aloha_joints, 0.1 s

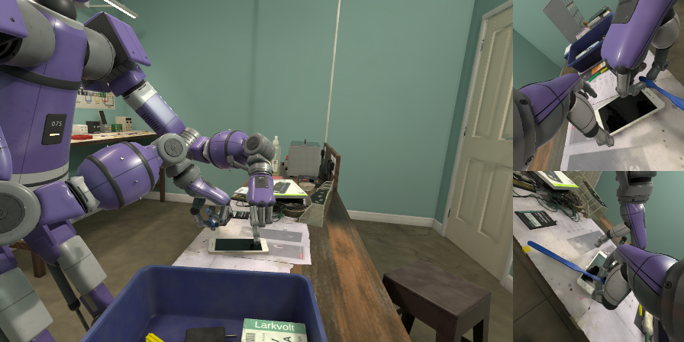R joints 40 10 -54 111 -1 -81 34, 402 64 49, 0 0 -100, 92 39 0, 0, tips 18 37 106, 19 59 107, 6 45 62, -10 43 56. L joints 54 25 -33 84 65 -73 -51, 504 89 49, 1 -1 -100, -25 97 -1, 61, tips 15 5 124, 15 -99 125, 6 -44 74, -10 -40 66. Torso joints 454. Base. Camera 598 -549 329, -15 97 -20, 99 16 5
[0.940, 0.437, -0.572, 1.465, 1.128, -1.280, -0.887, 0.64, 0.015, 0.005, 0.124, 0.015, -0.099, 0.125, 0.006, -0.044, 0.074, -0.010, -0.040, 0.066, 0.693, 0.178, -0.935, 1.929, -0.013, -1.411, 0.599, 0.00, 0.018, 0.037, 0.106, 0.019, 0.059, 0.107, 0.006, 0.045, 0.062, -0.010, 0.043, 0.056, 0.454, 0.000, 0.000, 0.000]

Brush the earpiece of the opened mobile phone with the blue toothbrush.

[0.919, 0.425, -0.578, 1.420, 1.119, -1.237, -0.922, 0.63, 0.015, 0.004, 0.124, 0.015, -0.099, 0.125, 0.006, -0.044, 0.074, -0.010, -0.040, 0.066, 0.692, 0.178, -0.935, 1.927, -0.013, -1.408, 0.599, 0.00, 0.018, 0.043, 0.103, 0.020, 0.051, 0.103, 0.006, 0.045, 0.062, -0.010, 0.044, 0.056, 0.454, 0.000, 0.000, 0.000]
